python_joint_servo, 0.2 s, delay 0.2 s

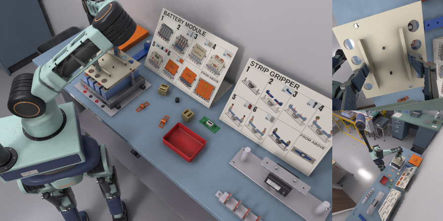R joints -82 -54 -101 120 -63 65 -18, 342 -267 1013, 0 -2 -100, 51 -86 1, 99. Torso joints 447. Base. Camera -651 -237 1914, 58 -17 -80, -30 -96 0
arm.servo_j([-1.425, -0.947, -1.763, 2.093, -1.094, 1.138, -0.321])
arm.gripper.move(0.099)
torso.move(0.447)
base.move(0.000, 0.000, 0.000)

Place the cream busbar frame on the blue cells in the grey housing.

arm.servo_j([-1.432, -0.955, -1.779, 2.089, -1.106, 1.130, -0.319])
arm.gripper.move(0.087)
